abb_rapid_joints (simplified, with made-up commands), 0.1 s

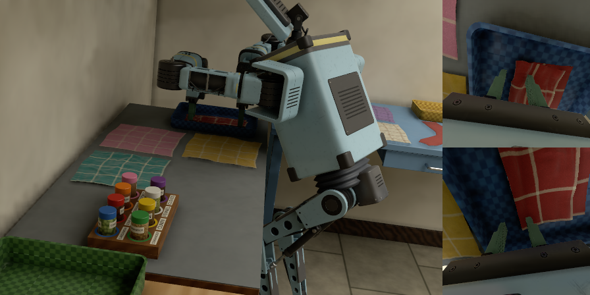R joints 129 11 -100 122 -88 79 -101, 326 7 40, -1 0 -100, 53 -85 -1, 38. L joints 123 30 -95 103 -91 86 -76, 500 109 39, 2 1 -100, 51 -86 0, 38. Torso joints 338. Base. Camera -827 1791 720, 53 -77 -35, -79 -60 11
T_ROB_R: MoveAbsJ [129.1,10.9,-100.0,122.3,-88.0,78.8,-101.1], v10, fine, tool0;
T_ROB_R: g_MoveTo 38.0;
T_ROB_L: MoveAbsJ [122.6,30.0,-94.8,103.2,-91.3,85.6,-76.3], v10, fine, tool0;
T_ROB_L: g_MoveTo 38.2;
Set_torso [337.5];
Set_base [0.0,0.0,0.0];

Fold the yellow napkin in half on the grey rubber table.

T_ROB_R: MoveAbsJ [131.5,11.3,-97.4,122.7,-84.3,80.1,-101.4], v150, fine, tool0;
T_ROB_R: g_MoveTo 41.0;
T_ROB_L: MoveAbsJ [124.3,30.3,-92.5,103.6,-89.2,88.3,-75.7], v150, fine, tool0;
T_ROB_L: g_MoveTo 41.2;
Set_base [-0.1,0.2,0.0];
